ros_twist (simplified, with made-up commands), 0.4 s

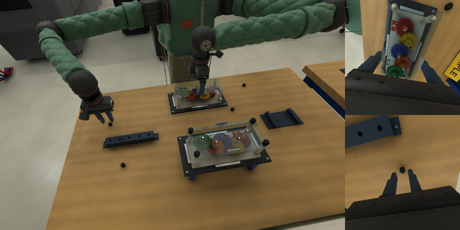R 666 -540 43, 0 0 -100, -4 -100 0, 29. L 606 -107 102, 0 0 -100, 100 -4 0, 99. Camera 1126 -302 587, -61 8 -79, 19 98 -5

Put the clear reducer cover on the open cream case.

right_twist: {linear: {x: 0.002, y: 0.000, z: -0.058}, angular: {x: 0.00, y: 0.00, z: 0.00}}
right_gripper: {position: 0.029}
left_twist: {linear: {x: -0.001, y: -0.001, z: -0.014}, angular: {x: 0.00, y: 0.00, z: 0.00}}
left_gripper: {position: 0.089}
